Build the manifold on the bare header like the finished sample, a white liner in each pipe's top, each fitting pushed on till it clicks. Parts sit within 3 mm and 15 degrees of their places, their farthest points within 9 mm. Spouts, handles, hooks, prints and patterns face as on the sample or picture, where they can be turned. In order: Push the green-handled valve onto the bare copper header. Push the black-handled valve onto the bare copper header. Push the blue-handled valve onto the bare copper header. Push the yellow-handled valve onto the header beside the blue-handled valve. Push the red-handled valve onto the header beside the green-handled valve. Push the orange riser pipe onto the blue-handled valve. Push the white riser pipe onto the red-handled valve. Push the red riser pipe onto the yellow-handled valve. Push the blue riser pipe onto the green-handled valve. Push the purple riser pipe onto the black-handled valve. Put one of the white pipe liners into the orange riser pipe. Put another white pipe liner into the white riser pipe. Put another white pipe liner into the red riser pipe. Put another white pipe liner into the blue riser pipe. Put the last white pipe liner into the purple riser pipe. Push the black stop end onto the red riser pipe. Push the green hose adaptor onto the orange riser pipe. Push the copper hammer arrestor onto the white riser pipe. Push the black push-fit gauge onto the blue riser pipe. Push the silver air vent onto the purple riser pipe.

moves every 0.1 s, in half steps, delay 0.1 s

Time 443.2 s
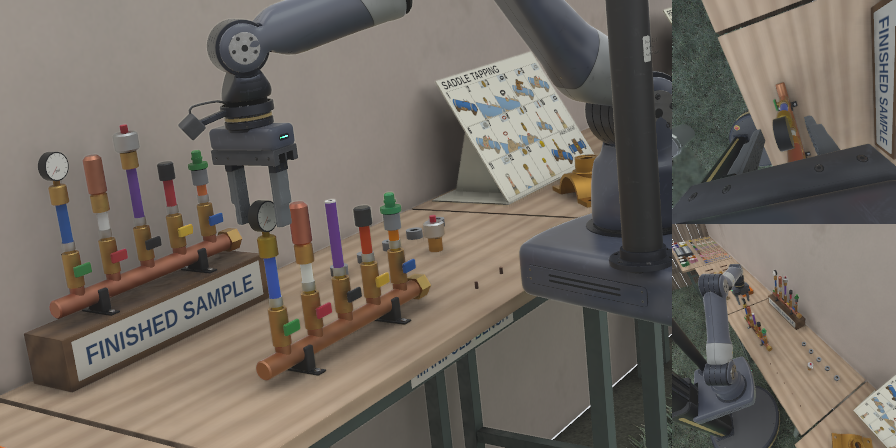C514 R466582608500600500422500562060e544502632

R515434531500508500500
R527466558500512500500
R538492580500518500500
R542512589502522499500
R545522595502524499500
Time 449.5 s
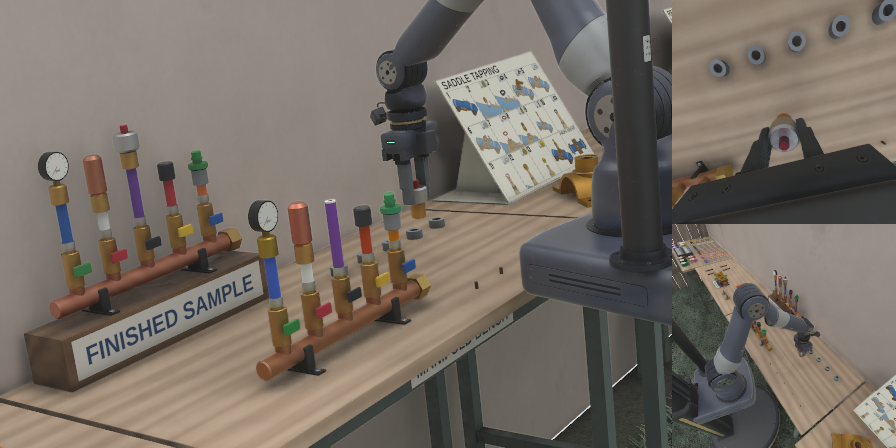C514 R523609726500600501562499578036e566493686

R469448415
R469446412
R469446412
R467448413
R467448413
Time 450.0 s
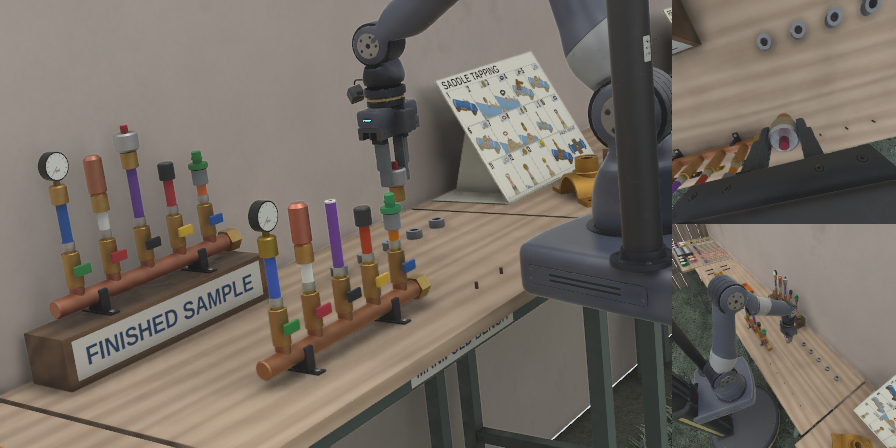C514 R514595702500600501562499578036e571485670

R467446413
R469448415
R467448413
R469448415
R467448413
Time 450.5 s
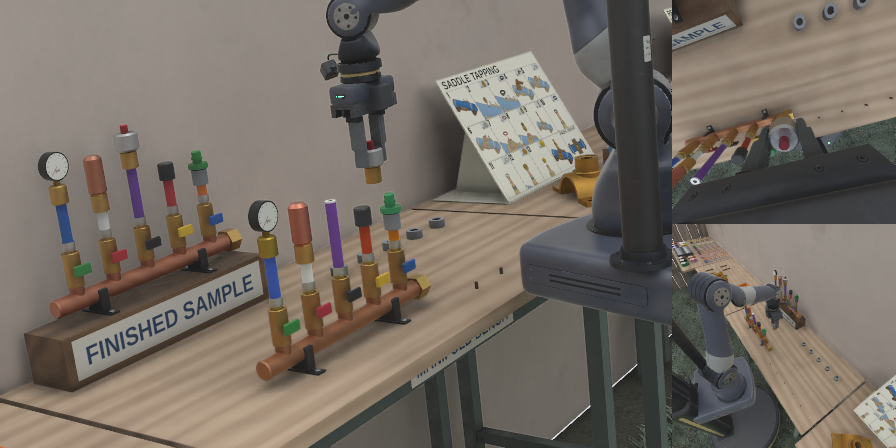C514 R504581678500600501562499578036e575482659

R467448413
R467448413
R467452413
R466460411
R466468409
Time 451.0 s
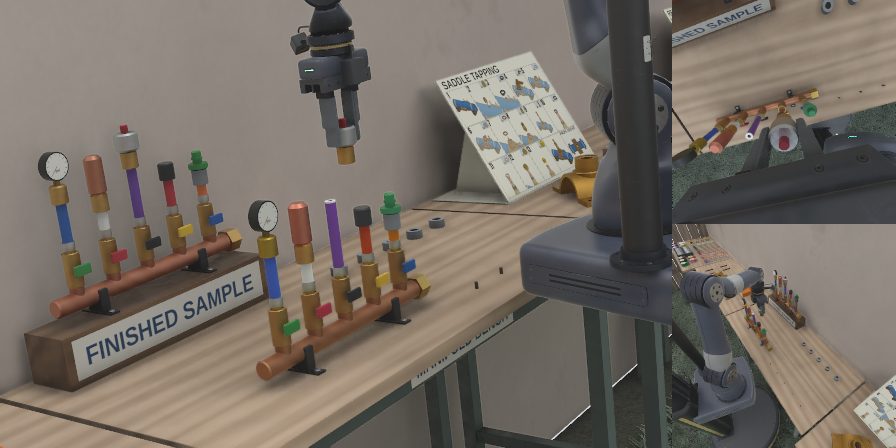C514 R495567654500600501562500578036e575482652

R470488416
R477514431
R486532455
R495534481
R500522497
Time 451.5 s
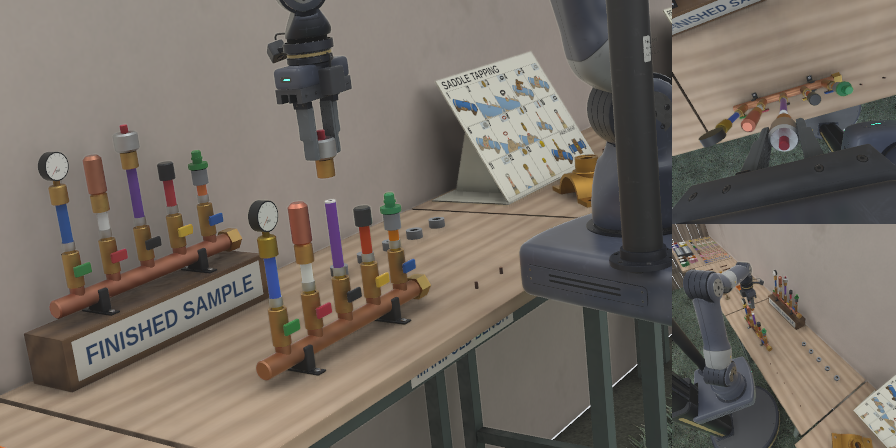C514 R488569635500600500562500578036e568485646

hold
R501502502
hold
hold
hold
R504506502
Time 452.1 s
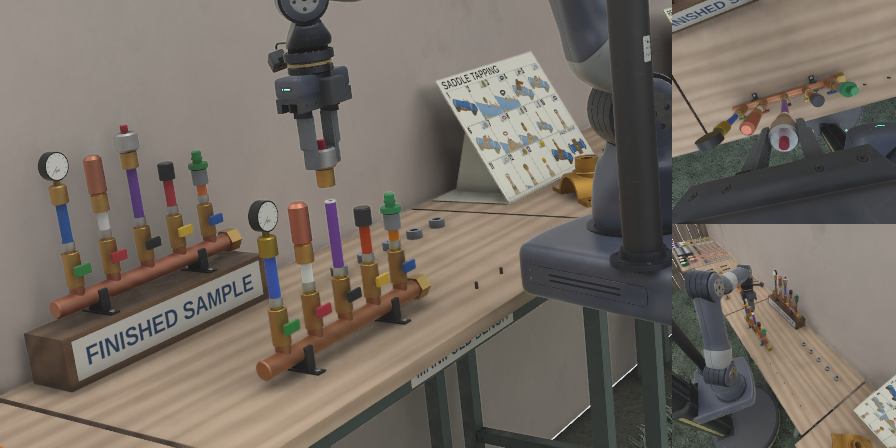C514 R488572635500600500562500578036e566485646

R506516501
R506520501
R503518500
R503514500
R501510502
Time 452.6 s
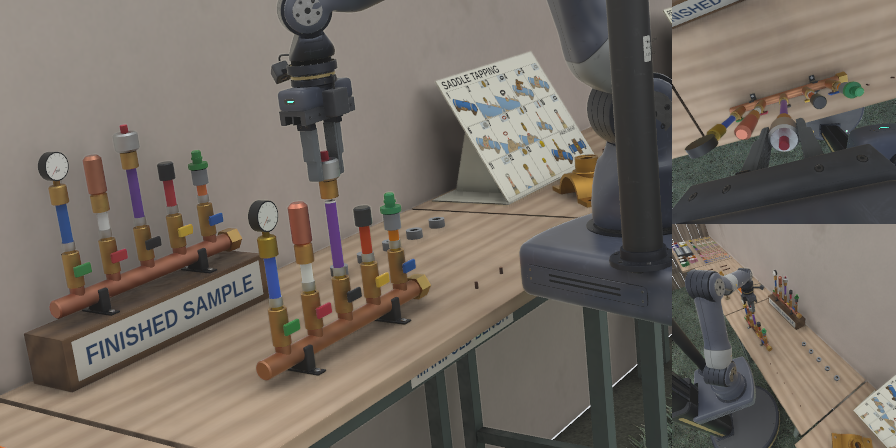C514 R488576635500600500562500578036e566486646

R501512502
R503514500
R503516500
R501516502
R501512502
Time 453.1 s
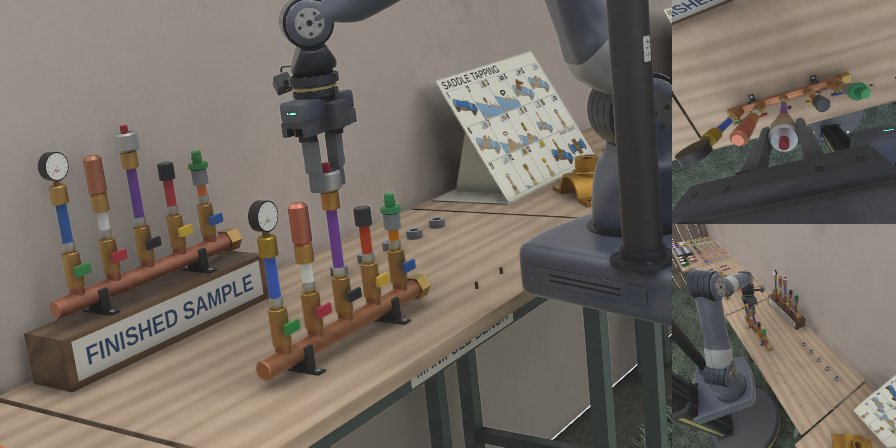C514 R488580635500600500562500578036e564486646

R503510500
R503508500
R503512500
R503516500
R503520500
R503526500
R503530500499500498500
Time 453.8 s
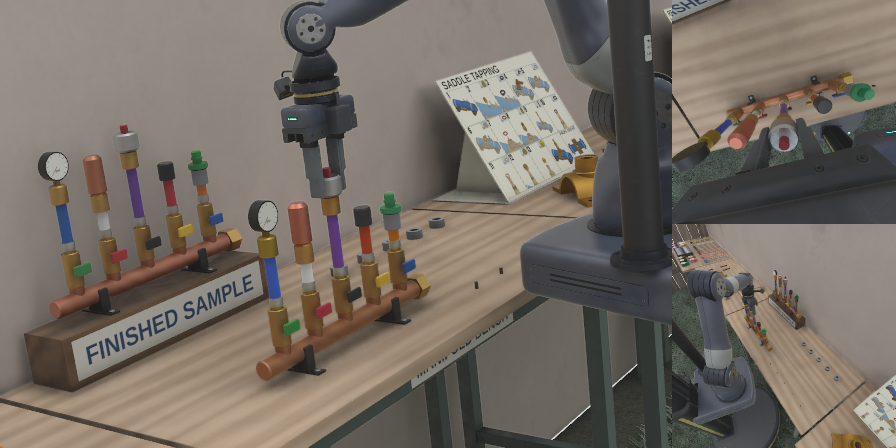C514 R488582635499600500562500578036e563487646

R504534502
R504536502
R504542502
hold
R503526500
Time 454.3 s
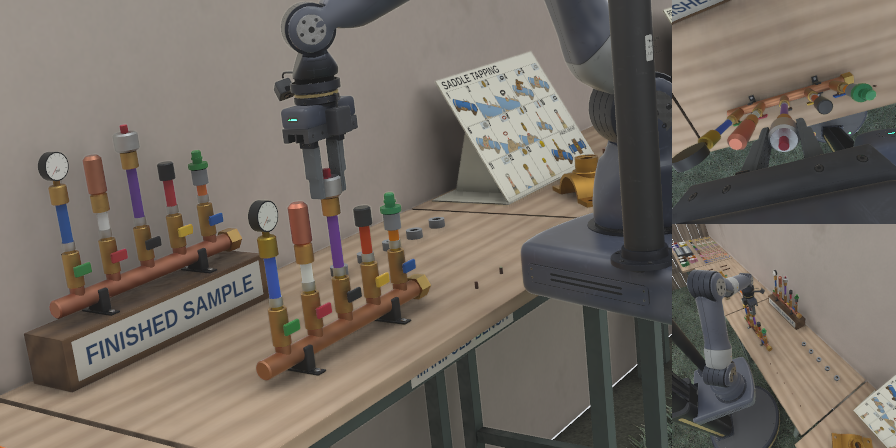C514 R488582635499600500562501578037e563487646

R504510502
R504506502
hold
hold
R501498502500500500500
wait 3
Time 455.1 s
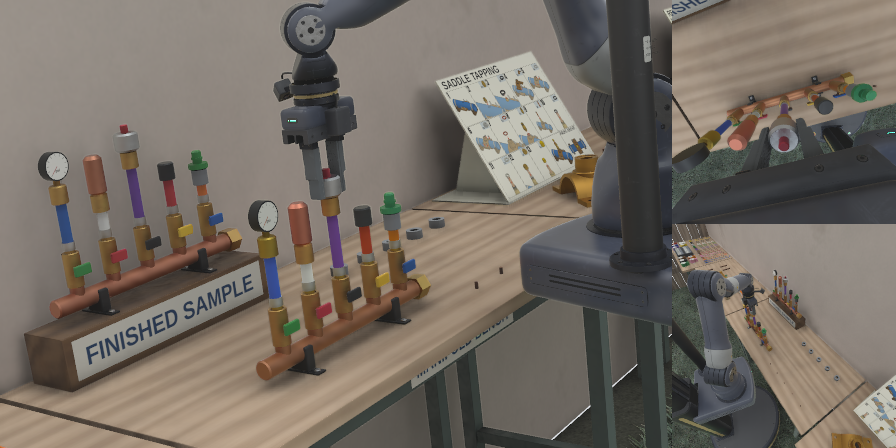C514 R488582635499600500562501578036e563487646

R501498502500500500524
hold
hold
R503500500
hold
hold
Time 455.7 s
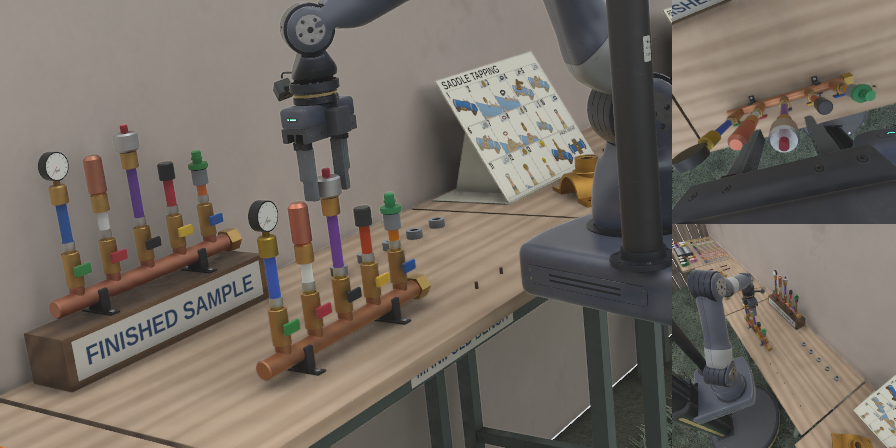C514 R488582636499600500562501578060e563487646

R503492500
R503476500499500498500
R504454499
R507428496
R516416492
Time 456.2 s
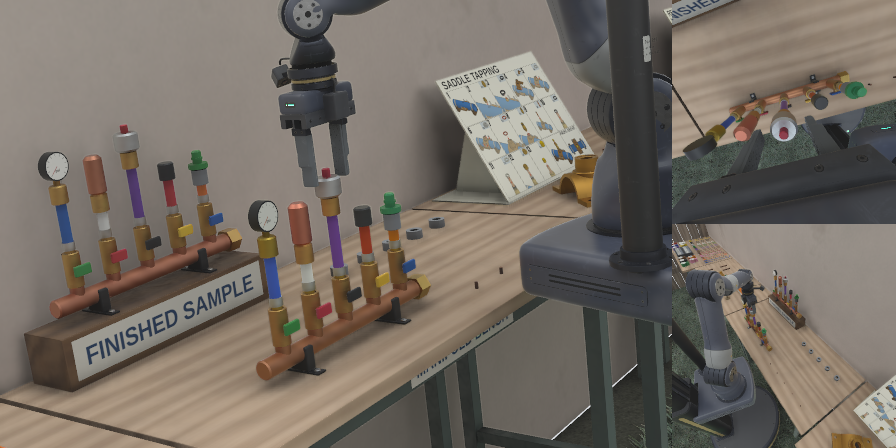C514 R488575635500600499562501578060e565486646

R524424485
R526440481
R521468485502500499500
R514490491
R507498496
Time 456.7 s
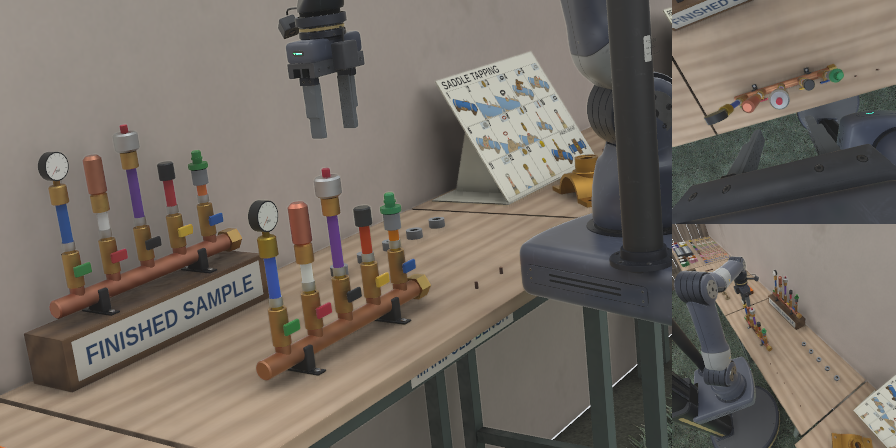C514 R494560631500600500562500578060e574482646

hold
hold
hold
hold
hold
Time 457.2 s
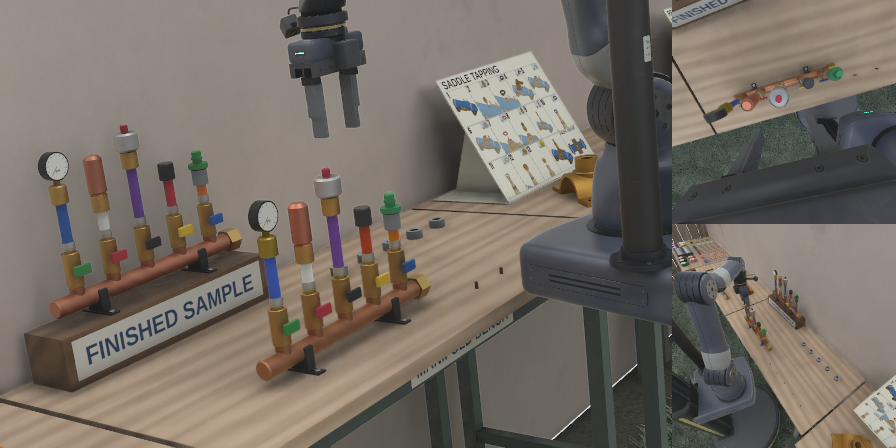C514 R494560631500600500562500578060e575482646

hold
hold
hold
hold
hold
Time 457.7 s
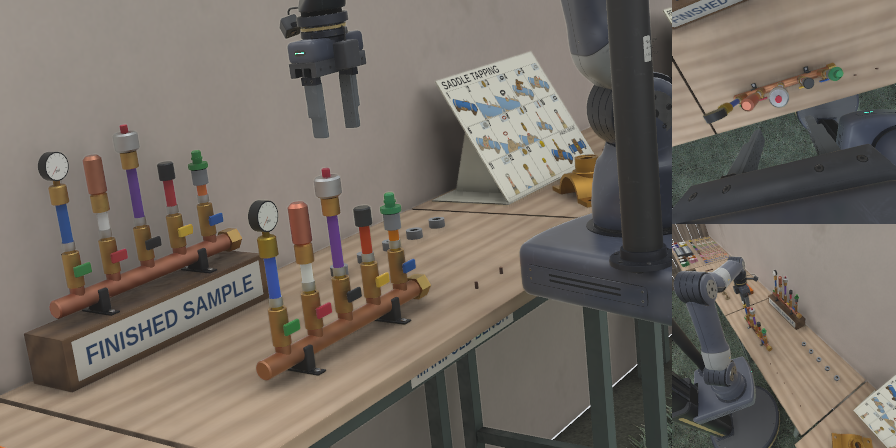C514 R494560631500600500562500578060e574482646

done
